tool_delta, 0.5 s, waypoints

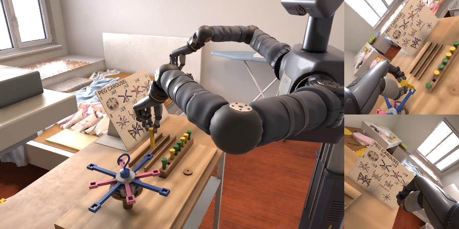R 15 339 1240, -13 99 4, -93 -14 35, 0, tips 14 39 123, 21 48 125, 4 50 125, -12 51 122, -28 53 109. L -69 409 797, 1 100 -4, 68 -4 -73, 14, tips 16 -32 124, 24 -61 126, 6 -61 125, -10 -42 57, -22 -41 51. Base. Camera 1486, 0 41 91, 100 0 0

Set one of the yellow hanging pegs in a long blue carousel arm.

R500500500t501504499i500503500m500500500r500501500l500500500 L482500515499499500486t500491498i499504499m500505498r499499499l500499500 B500500500
